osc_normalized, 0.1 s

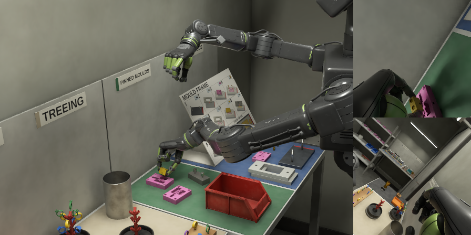R 553 -29 384, 12 42 -90, 14 89 43, 12, tips 17 28 106, 18 67 108, 6 43 74, -10 40 66, -22 39 60. L 620 -37 53, 30 36 -88, -93 33 -18, 11, tips 16 -29 124, 16 -65 125, 7 -45 63, -10 -43 56, -22 -42 51. Base. Camera 125 1388 847, 27 -89 -37, -96 -28 -4

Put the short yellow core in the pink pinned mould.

[0.000, 0.000, 0.000, 0.000, 0.000, 0.000, 0.73, 0.000, 0.000, 0.000, 0.000, 0.000, 0.000, 0.000, 0.000, 0.000, 0.000, 0.000, 0.000, 0.000, 0.000, 0.000, -0.003, 0.002, -0.017, 0.000, 0.000, 0.000, 1.00, 0.000, 0.000, 0.000, 0.000, 0.000, 0.000, 0.000, 0.000, 0.000, 0.000, 0.000, 0.000, 0.000, 0.000, 0.000, 0.000, 0.000, 0.000]
